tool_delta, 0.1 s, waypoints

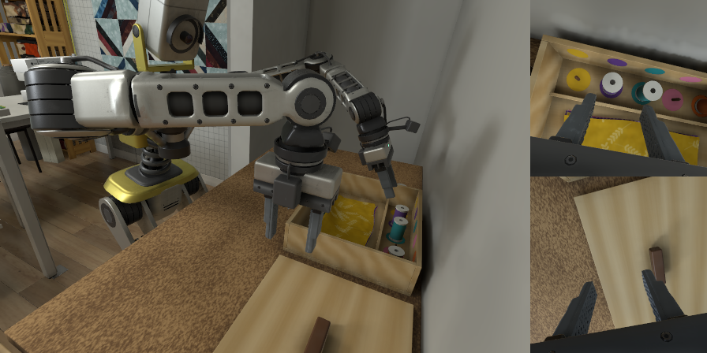R 52 274 351, 0 100 0, 89 0 -45, 55. L 330 326 626, 42 88 -21, -45 0 -89, 53. Base. Camera 1241, 2 44 90, 100 -5 0

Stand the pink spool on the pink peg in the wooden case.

R501500500500501500500 L494455498500499501500 B500500500
